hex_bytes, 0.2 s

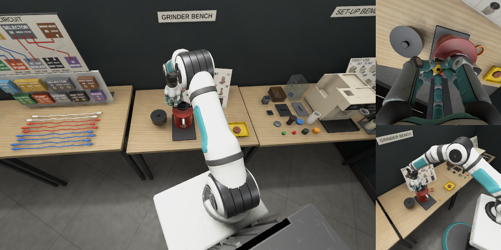R -88 775 724, 0 100 0, 81 0 -58, 23, tips 0 -19 146, 19 -5 146, 13 15 146, -12 16 147, -19 -7 146. Base. Camera 1007, 0 82 58, 100 0 0

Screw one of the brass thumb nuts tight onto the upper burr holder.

8008017F37FF806311CBD8007BD80984E7D980582A83B7FD7CC83E8067B97ED802800800800
